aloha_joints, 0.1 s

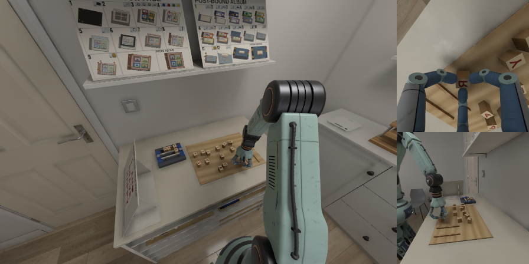R joints 32 36 108 6 31 -55, 400 -253 40, 0 0 -100, 95 31 0, 25, tips 0 -20 132, 18 10 132, -18 10 132. Torso joints 311. Base. Camera 48 177 722, 70 -29 -65, -39 -92 0
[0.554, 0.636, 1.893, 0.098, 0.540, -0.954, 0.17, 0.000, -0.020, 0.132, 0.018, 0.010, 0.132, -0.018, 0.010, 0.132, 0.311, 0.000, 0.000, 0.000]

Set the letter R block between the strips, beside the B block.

[0.529, 0.573, 1.895, 0.090, 0.590, -1.034, 0.07, 0.000, -0.014, 0.129, 0.008, 0.005, 0.127, -0.008, 0.005, 0.127, 0.311, 0.000, 0.000, 0.000]
